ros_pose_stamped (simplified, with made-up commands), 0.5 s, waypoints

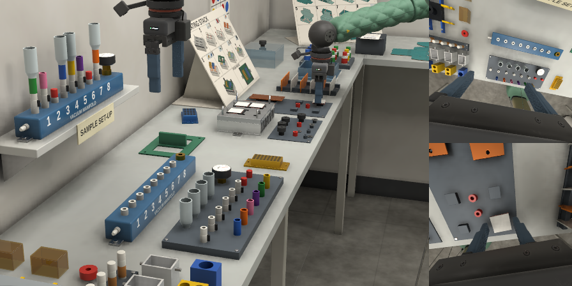R 561 -455 28, 0 0 -100, 9 -100 0, 52. L 693 555 329, 0 0 -100, 0 -100 0, 110. Base. Camera 195 1803 678, 29 -90 -34, -95 -31 0
right_pose: {position: {x: 0.5609, y: -0.4551, z: 0.0275}, orientation: {x: 0.999, y: 0.046, z: 0.000, w: 0.002}}
right_gripper: {position: 0.0520}
left_pose: {position: {x: 0.6928, y: 0.5551, z: 0.3294}, orientation: {x: 1.000, y: 0.000, z: -0.001, w: 0.000}}
left_gripper: {position: 0.1100}
base: {forward: 0.0000, left: 0.0000, turn_left: 0.000}

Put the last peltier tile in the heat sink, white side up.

right_pose: {position: {x: 0.5608, y: -0.4548, z: 0.0216}, orientation: {x: 0.999, y: 0.046, z: 0.000, w: -0.002}}
right_gripper: {position: 0.0330}
left_pose: {position: {x: 0.6927, y: 0.5550, z: 0.3295}, orientation: {x: 1.000, y: 0.000, z: 0.000, w: 0.000}}
